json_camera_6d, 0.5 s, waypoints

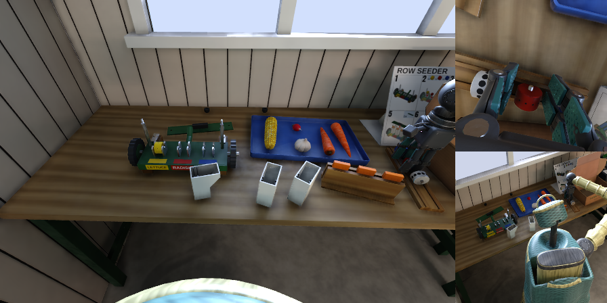R 575 31 645, 0 74 68, 20 -66 72, 49. Base. Camera 495, 0 -74 -67
{"arm": {"position": [0.575, 0.031, 0.645], "rotation": [-0.980, -0.137, 0.143, 0.198, -0.662, 0.723], "gripper": 0.049}, "base": [0.000, 0.000, 0.000]}

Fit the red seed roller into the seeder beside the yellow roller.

{"arm": {"position": [0.575, 0.031, 0.645], "rotation": [-0.978, -0.143, 0.150, 0.207, -0.660, 0.722], "gripper": 0.028}, "base": [0.000, 0.000, -0.001]}
